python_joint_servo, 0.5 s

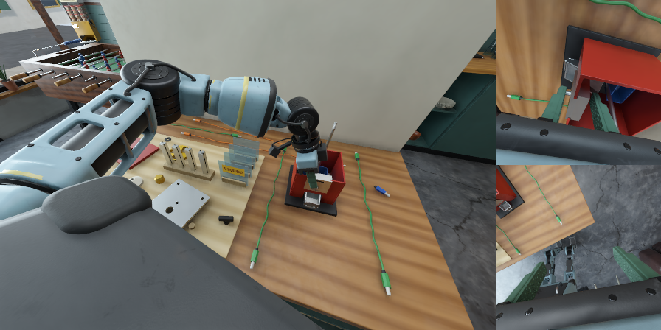R joints 148 54 -86 106 -57 115 -120, 378 -281 405, -1 1 -100, 0 -100 -1, 110. L joints 118 28 -106 89 -77 56 -17, 557 64 111, 11 -36 -93, 96 28 0, 40. Torso joints 452. Base. Head 32 45. Camera 155 43 519, 60 37 -71, 53 -85 0
right.servo_j([2.575, 0.950, -1.499, 1.858, -0.996, 2.003, -2.091])
right.gripper.move(0.110)
left.servo_j([2.055, 0.488, -1.845, 1.548, -1.349, 0.982, -0.296])
left.gripper.move(0.040)
torso.move(0.452)
base.move(0.000, 0.000, 0.000)
head.move(0.560, 0.789)

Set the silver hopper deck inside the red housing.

left.servo_j([2.091, 0.496, -1.824, 1.557, -1.325, 1.026, -0.288])
